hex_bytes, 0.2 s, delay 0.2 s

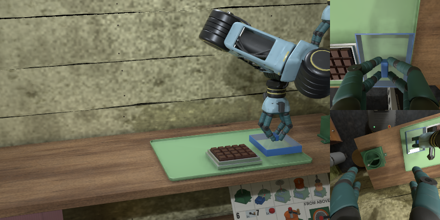R 554 192 1358, 0 100 0, -100 0 2, 112, tips 19 -66 131, 19 66 131, -19 66 131, -19 -66 131. L 347 468 1274, 0 100 0, 99 0 17, 9, tips 19 12 130, 19 -13 131, -19 -13 131, -19 12 130. Base. Camera 535, -1 28 96, 100 4 0

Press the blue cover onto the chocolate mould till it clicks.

8048057FF80080080000080080080080080080080080080080080080076A6937D07FE7F2C67FFF800800800800800800800800800800800800800800800
